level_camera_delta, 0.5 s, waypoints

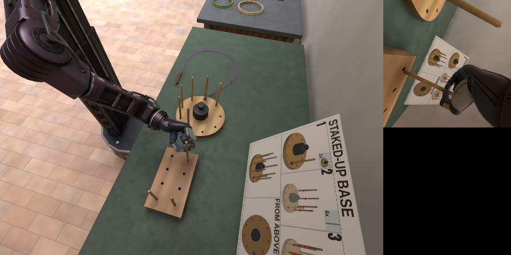R -4 494 212, 33 29 -90, 94 -10 32, 0, tips 14 29 90, 16 45 92, 6 37 55, -8 35 50, -18 34 45. Base. Camera 628, 1 86 52, 100 -1 0

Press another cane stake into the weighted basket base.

R501498505t501504498i500497498m500500500r500500500l500500500 B500500500
